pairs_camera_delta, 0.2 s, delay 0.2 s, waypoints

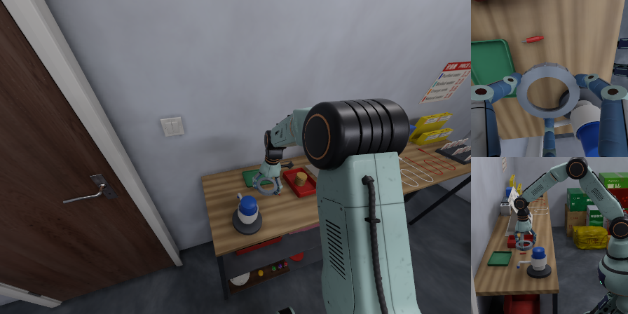R 150 133 741, 0 79 62, -38 57 -73, 90, tips 0 -55 146, 44 26 146, -46 26 146. Base. Camera 677, 0 -78 -62

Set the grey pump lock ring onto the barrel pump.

position x=-34 y=-34 z=-78 rotation rx=-0.1 ry=-0.5 rz=-0.4 grip=-15 thumb thumb_x=+0 thumb_y=+35 thumb_z=-7 index index_x=-44 index_y=-25 index_z=-17 middle middle_x=+44 middle_y=-25 middle_z=-16 | base forward=+0 left=+0 turn_left=+0.0
